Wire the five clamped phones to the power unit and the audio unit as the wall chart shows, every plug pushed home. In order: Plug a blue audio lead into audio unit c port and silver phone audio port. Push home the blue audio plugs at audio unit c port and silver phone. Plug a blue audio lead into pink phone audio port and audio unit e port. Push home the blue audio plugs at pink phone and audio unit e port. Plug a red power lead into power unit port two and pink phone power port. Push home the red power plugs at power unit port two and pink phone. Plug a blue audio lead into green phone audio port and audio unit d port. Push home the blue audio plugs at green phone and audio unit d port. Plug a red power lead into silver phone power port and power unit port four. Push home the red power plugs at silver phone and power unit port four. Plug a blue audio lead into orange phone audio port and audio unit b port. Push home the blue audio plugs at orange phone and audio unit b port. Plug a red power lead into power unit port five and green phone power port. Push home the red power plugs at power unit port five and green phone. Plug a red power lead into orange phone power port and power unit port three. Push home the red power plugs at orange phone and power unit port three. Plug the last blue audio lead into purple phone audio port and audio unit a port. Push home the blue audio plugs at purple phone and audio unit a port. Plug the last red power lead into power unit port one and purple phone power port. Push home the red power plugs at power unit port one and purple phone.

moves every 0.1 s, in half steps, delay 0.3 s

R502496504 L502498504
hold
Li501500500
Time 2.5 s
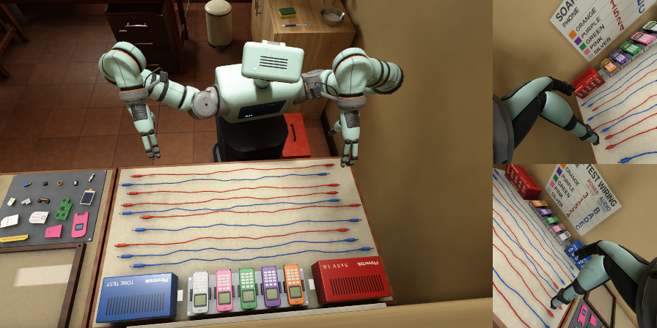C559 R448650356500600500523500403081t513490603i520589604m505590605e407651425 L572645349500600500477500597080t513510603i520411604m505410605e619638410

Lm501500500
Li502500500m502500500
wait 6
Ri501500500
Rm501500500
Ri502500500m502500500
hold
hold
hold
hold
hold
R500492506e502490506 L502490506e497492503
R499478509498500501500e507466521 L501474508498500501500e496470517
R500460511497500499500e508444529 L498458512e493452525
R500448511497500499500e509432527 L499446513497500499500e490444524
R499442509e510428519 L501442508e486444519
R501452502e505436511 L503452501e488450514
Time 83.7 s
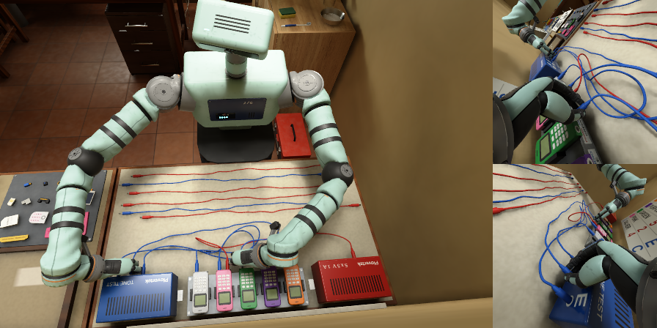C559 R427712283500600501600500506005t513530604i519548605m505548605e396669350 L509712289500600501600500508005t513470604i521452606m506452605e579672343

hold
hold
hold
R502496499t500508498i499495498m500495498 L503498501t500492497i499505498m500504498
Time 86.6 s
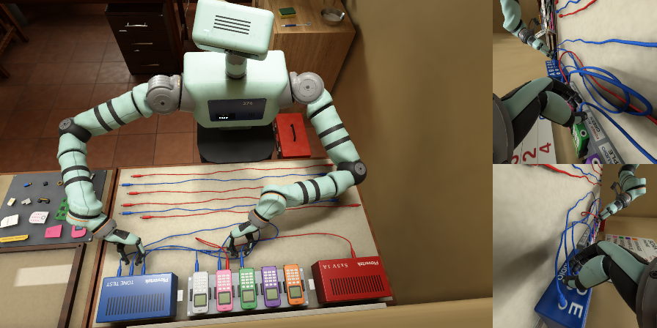C559 R427712289505573432600500508018t513524605i520554606m506554606e375675383 L509712296505573432600500508016t513475604i520446605m506446605e597684354

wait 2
R501500502t500507500i500494500m500494500 L501500502t500495500i500504500m500504500
R501502502 L501502502
R502502504502500499500i500494500m500494500 L501502502i500504500m500504500
Rt500506499i500493499m500494499 Lt500496500i500504500m500504500
Rt500506499i500493499m500494499 Lt500496500i500504500m500504500
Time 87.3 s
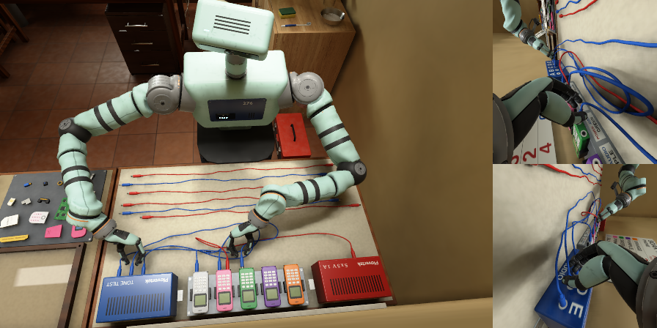C559 R427713289505573432600500508012t513527605i520552606m506551606e375676383 L509713295505573432600500508012t513473604i520448605m506448605e597684354

Rt500503500i500495500m500498500 Lt500496500i500504500m500504500
Rt500507498i499498499m499496498 Lt500495500i500504500m500505500
Rt501515495i498495498m499492496 Lt500501500i500504500m499500500
Rt501519492i498492496m499489494 Lt500501500i500505500m500499500
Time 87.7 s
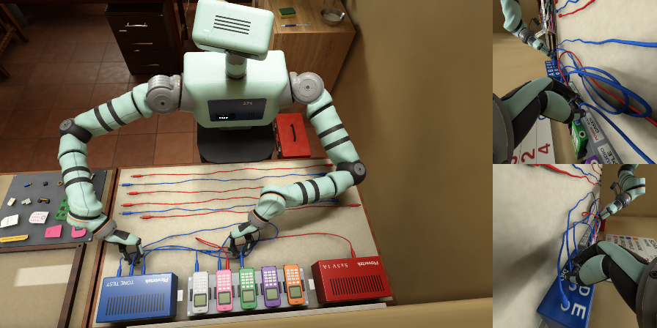C559 R427713289505574432600500508001t513532605i520544605m506546606e375676383 L508713295505573432600500508003t513469605i520453605m506453605e597685354

R502496499m499489495 Li500505499
R502496495 L505496496i500505499
R501496491t501517493 L504496490t500494498i499502499m500503499
R501496491 L503498492499500498500t500489497i498503499m499505498
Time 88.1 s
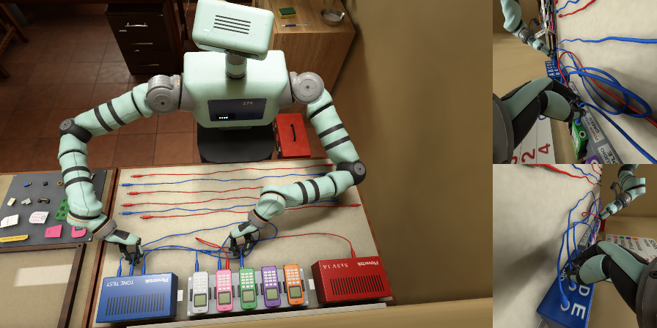C559 R427713289505574432600500508000t514534605i519542605m506546606e375676382 L508713295505573432600500508001t513469605i520457606m505453605e597685354

Lt501484495i498506498m499507497
L502500495t501483494m499507497
Lt501482493i498507497m500509496
Lt501482493
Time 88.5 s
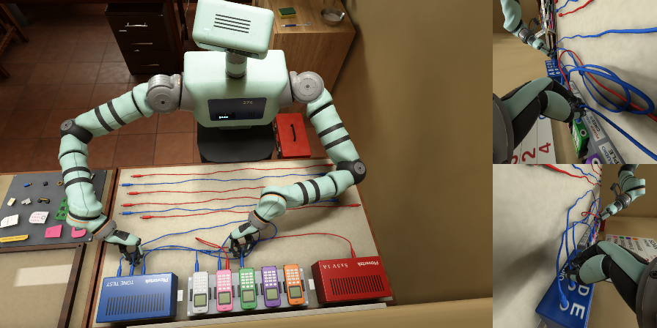C559 R427713289506574433600500508000t514534604i520541604m505547606e375677381 L509713295505573432600500507000t513468605i519459605m505454605e596684353

hold
L505500496
R500498489 L506500493
R498498486 L508502488
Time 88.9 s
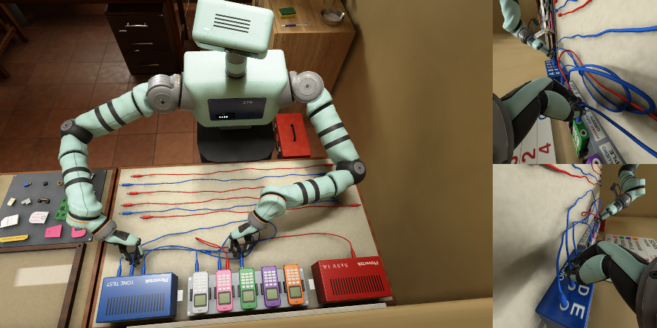C559 R427713289506574433600500508000t514534604i520541604m505547606e375677381 L509713294505573432600500507000t514467605i520459605m507453606e596684353

R499498481 L508502483
R500500478 L507502480
R500502478 L505504481
R499502483e505500491 L506504484
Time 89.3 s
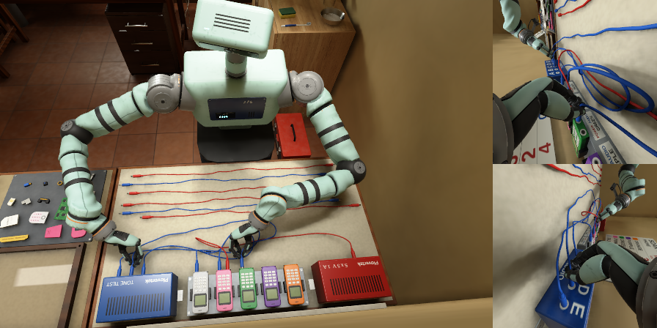C559 R427713288506574433600500508000t514534604i520541604m505547606e376677380 L509713294505573432600500507000t514467605i520459605m507453606e596684353

R499500483e503498492 L508502483
R497498484e502500495 L508500483
R501498482e502500495 L506500482
R504498483 L504502483
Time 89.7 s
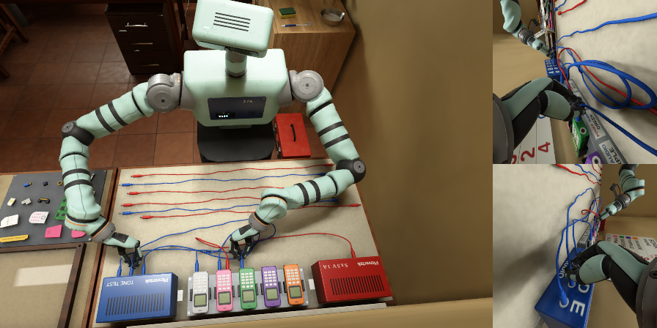C559 R427713287506574432600500508000t515534604i520541604m505547607e376677379 L509713293505573432600500507000t514466605i520459605m507453606e596683353

R502500484
L506504484
hold
hold
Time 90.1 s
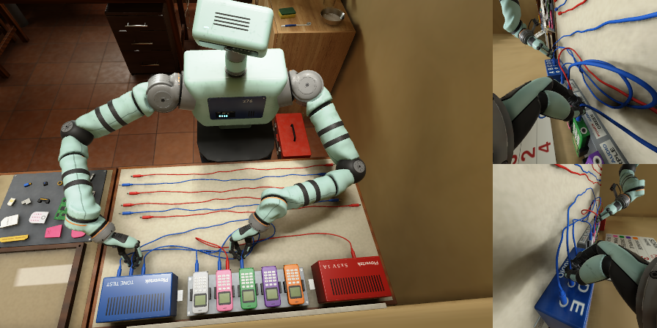C559 R427713287506574433600500508000t515534604i520541604m505547606e376677379 L509713293505573432600500507000t514466605i520459605m507453606e596683353

R500500485
R501498487
R500498485
R501500482
R502502480
hold
R498500479
R498496479
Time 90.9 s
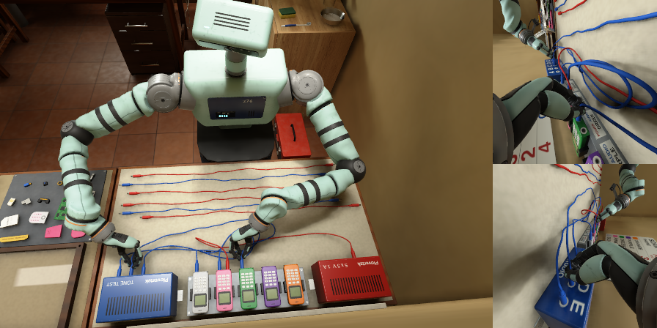C559 R427713287506574433600500508000t515534604i520541604m505547606e376677379 L509713293505573432600500507000t514466605i520459605m507453606e596683353

R500496480
R505496481
R505498481497502499500
R500500480
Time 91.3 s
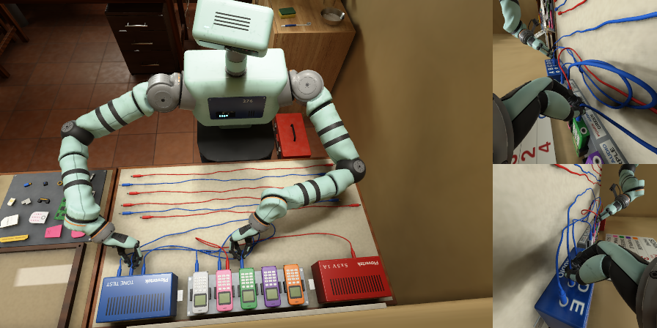C559 R426713287506574433600500508000t515535604i520541604m505548606e376677379 L509713293505573432600500507000t514466605i520459605m507453606e596683353

hold
hold
R501500487i498495498 L506502489
R502498495t499510496i499500499m499493496 L505500496t500489495i499503498m498506496
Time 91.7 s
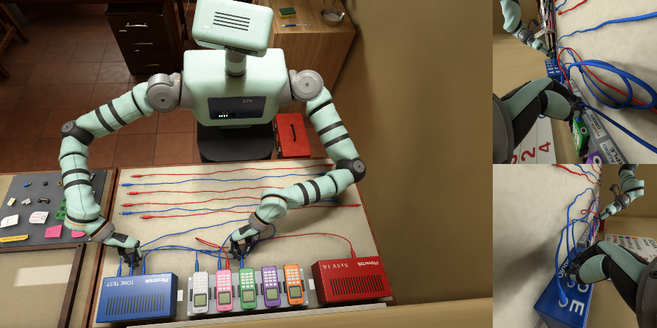C559 R427712287506573432600499509000t515534604i520541604m505547606e376677379 L509713293505573432600500507000t514466605i520459605m507453606e596683353

R501498502t498498499i501507501m500501498 L503498501t499501499i500495500m499499498
R502496506t498490500i502513501m500507499 L500498506t499509500i501487501m500494499
Rt498489500i501513501m500507499 L500496506t499510500i501487501m500493500
R500492506503500501500t498490500m500507500 L501492508501500502500t499510501i499490500m499493501
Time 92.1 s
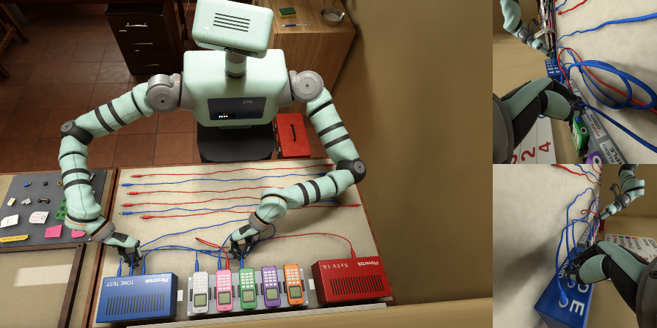C559 R427713287506573432600499508000t515534604i519543604m505548606e376676380 L509713293505573432600499507000t514467604i520458605m506452605e596683353

R500478511510500502500t499496500i499503500m500503500 L500478511509500501500t499504500i499496499m499497500
R501464513518500501500 L501464513518500501500
R501456513527502502500m500499500 L507456512528500504500i500501500
R501454513533504501500 L516454513535498505500i500501500
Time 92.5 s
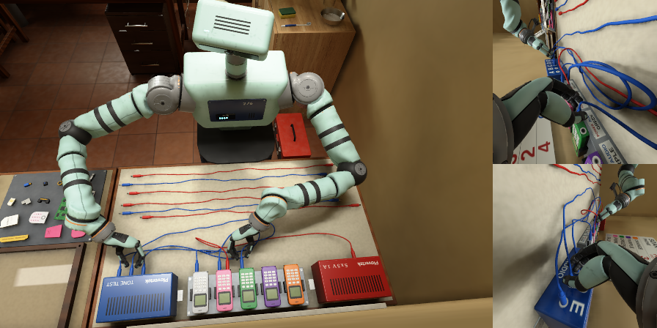C559 R427711288505576435600500508019t512523604i520555605m505555605e375674380 L509711294505575434600500507019t513477605i520445605m506445605e597682352

R501464513535506500500 L533464516535492505500
R504478514535510500500 L551480518533488506500
R504486514532512499500 L563488517534488507500
R504490514532514499500 L569492519534486507500
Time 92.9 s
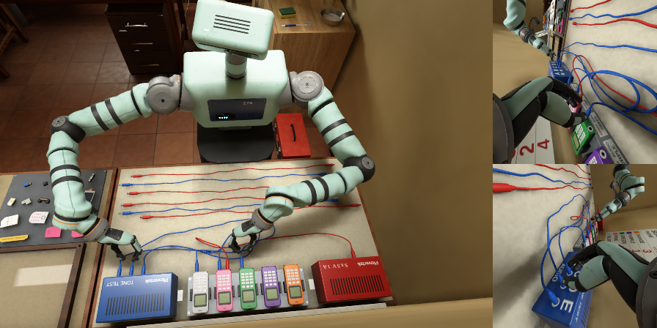C559 R426703291503589454600499505019t512523604i520555605m505555605e376666376 L513703298504589454599500510018t512476604i520446605m506445605e599671351

R504494514530518498500 L571496520531484506500
R503496516527520497500 L576496520528482505500
R503494516525524498500 L578496521526476506500
R503494518521528498500 L581496522522472506500
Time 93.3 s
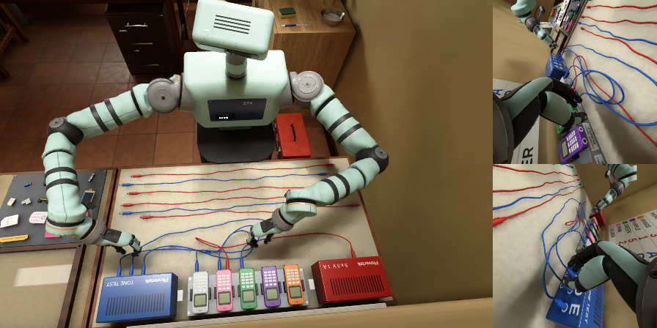C559 R427702295500597477600498493019t512523604i520555605m505554605e378662372 L527702302503597478598502521018t512476604i520446605m506445605e609666356

R503496518514530496500 L584496523515470505500
R503496518510532498500 L580496525510468502500
R503496518506534500500 L575496523507466501500
R501496519504534498500 L572498522504464500500
